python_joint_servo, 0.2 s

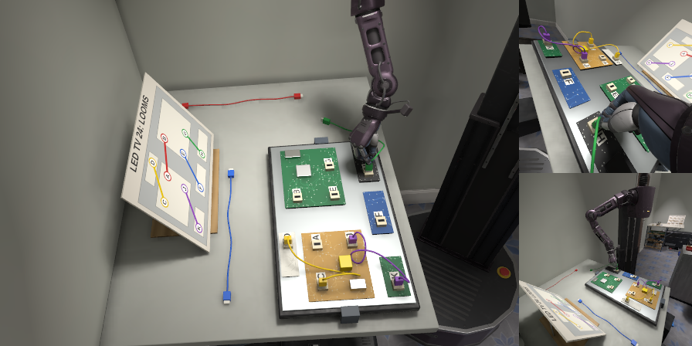R joints -22 71 -50 107 -36 -31 138, 230 -305 101, 3 33 -95, 92 -37 -10, 0, tips 14 36 105, 15 46 106, 3 37 100, -8 35 47, -18 35 43. Torso joints 924. Base. Camera 1019 -71 1040, -50 -38 -78, -55 83 -6
arm.servo_j([-0.382, 1.239, -0.871, 1.872, -0.624, -0.543, 2.408])
arm.gripper.move(0.000)
arm.move_thumb(0.014, 0.036, 0.105)
arm.move_index(0.015, 0.046, 0.106)
arm.move_middle(0.003, 0.037, 0.100)
arm.move_ring(-0.008, 0.035, 0.047)
arm.move_little(-0.018, 0.035, 0.043)
torso.move(0.924)
base.move(0.000, 0.000, 0.000)

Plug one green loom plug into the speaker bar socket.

arm.servo_j([-0.380, 1.233, -0.873, 1.866, -0.621, -0.542, 2.405])
arm.move_thumb(0.013, 0.046, 0.102)
arm.move_index(0.016, 0.034, 0.102)
arm.move_middle(0.004, 0.037, 0.100)
arm.move_little(-0.018, 0.034, 0.043)
